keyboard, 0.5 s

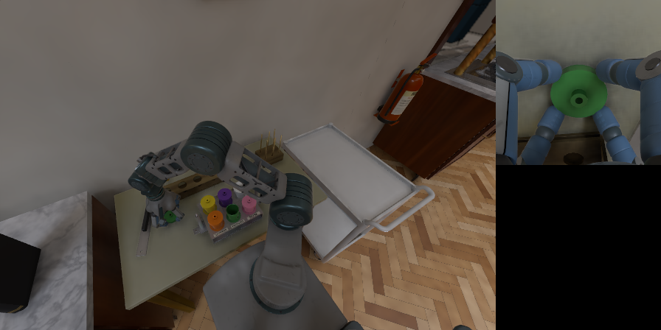R -321 733 359, 0 100 0, -92 0 38, 52, tips 0 -35 158, 36 0 158, 0 36 158, -35 0 158. Base. Camera 752, 0 76 65, 100 0 0

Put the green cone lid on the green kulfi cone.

> d9 r41 x16 thumb 0 6 -3 index -10 0 -3 middle 0 -9 -4 ring 9 0 -4
